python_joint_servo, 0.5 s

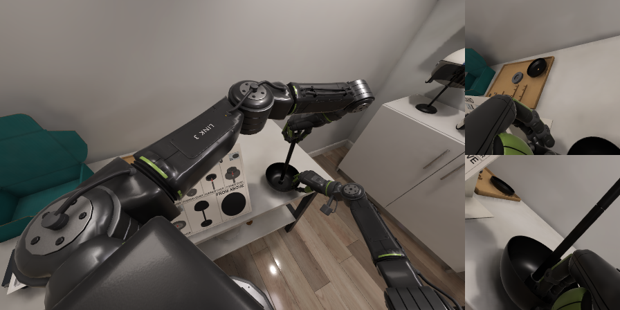R joints 47 5 -50 46 92 -47 -72, 571 67 50, 9 35 -93, 25 90 37, 0, tips 15 38 124, 24 51 124, 6 52 126, -10 43 56, -22 41 51. L joints 95 2 -103 43 79 -114 138, 591 143 270, 0 0 -100, 21 -98 0, 5, tips 17 -36 124, 23 -54 124, 6 -59 125, -10 -41 57, -22 -41 51. Torso joints 464. Base. Head 37 46. Camera 89 47 673, 55 41 -73, 60 -80 0
right.servo_j([0.829, 0.081, -0.867, 0.799, 1.611, -0.824, -1.250])
right.gripper.move(0.000)
right.move_thumb(0.015, 0.038, 0.124)
right.move_index(0.024, 0.051, 0.124)
right.move_middle(0.006, 0.052, 0.126)
right.move_ring(-0.010, 0.043, 0.056)
right.move_little(-0.022, 0.041, 0.051)
left.servo_j([1.662, 0.036, -1.790, 0.751, 1.370, -1.988, 2.409])
left.gripper.move(0.005)
left.move_thumb(0.017, -0.036, 0.124)
left.move_index(0.023, -0.054, 0.124)
left.move_middle(0.006, -0.059, 0.125)
left.move_ring(-0.010, -0.041, 0.057)
left.move_little(-0.022, -0.041, 0.051)
torso.move(0.464)
base.move(0.000, 0.000, 0.000)
head.move(0.644, 0.810)

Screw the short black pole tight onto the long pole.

right.servo_j([0.830, 0.081, -0.867, 0.797, 1.612, -0.825, -1.250])
right.move_thumb(0.018, 0.049, 0.120)
right.move_index(0.022, 0.044, 0.121)
right.move_middle(0.005, 0.048, 0.124)
right.move_ring(-0.011, 0.042, 0.056)
right.move_little(-0.021, 0.041, 0.051)
left.servo_j([1.766, 0.371, -1.856, 1.447, 1.167, -1.580, 1.906])
left.gripper.move(0.000)
left.move_thumb(0.014, -0.045, 0.121)
left.move_middle(0.006, -0.052, 0.122)
left.move_ring(-0.010, -0.043, 0.056)
left.move_little(-0.021, -0.041, 0.051)
